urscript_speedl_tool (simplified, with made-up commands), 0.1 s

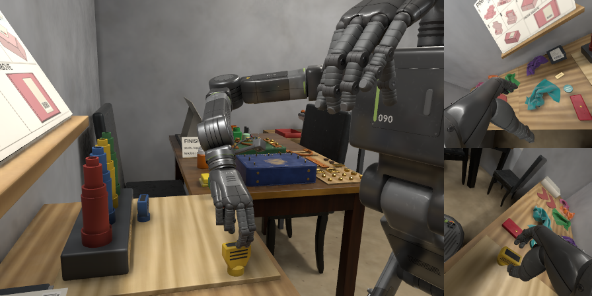R 38 335 653, 0 100 0, 34 0 -94, 46, tips 16 16 124, 23 77 125, 6 77 125, -10 41 66, -22 39 59. L 163 28 398, 0 100 0, 84 0 55, 96, tips 15 12 123, 21 -106 124, 4 -106 125, -13 -107 122, -28 -104 102. Base. Camera 434, 0 22 97, 100 -2 0

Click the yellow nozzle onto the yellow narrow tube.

right: speedl(in_tool([0.000, -0.002, 0.005, 0.00, 0.00, 0.00]), a=5)
right: rq_move(136)
right: set_thumb([-0.005, 0.031, 0.000])
right: set_index([0.000, -0.025, 0.000])
right: set_middle([0.000, -0.026, 0.002])
right: set_ring([0.000, 0.000, 0.000])
right: set_little([0.000, 0.000, 0.000])
left: speedl(in_tool([0.000, 0.000, 0.000, 0.00, 0.00, 0.00]), a=5)
left: rq_move(0)
left: set_thumb([0.000, 0.000, 0.000])
left: set_index([0.000, 0.000, 0.000])
left: set_middle([0.000, 0.000, 0.000])
left: set_ring([0.000, 0.000, 0.000])
left: set_little([0.000, 0.000, 0.000])
set_base([0.000, 0.000, 0.00])
